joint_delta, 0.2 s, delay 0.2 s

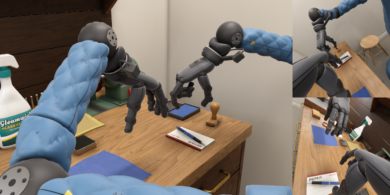R joints 99 51 -72 114 -95 70 -163, 533 -150 113, 0 0 -100, 68 73 0, 41, tips 17 7 117, 27 85 119, 6 44 75, -13 40 67. L joints 93 28 -58 94 101 -84 -24, 519 51 145, 0 -2 -100, 1 100 -2, 92, tips 16 7 124, 29 -101 124, 6 -101 124, -17 -101 121. Torso joints 243. Camera 108 479 424, 65 -68 -36, -73 -69 -2

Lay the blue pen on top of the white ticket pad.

done
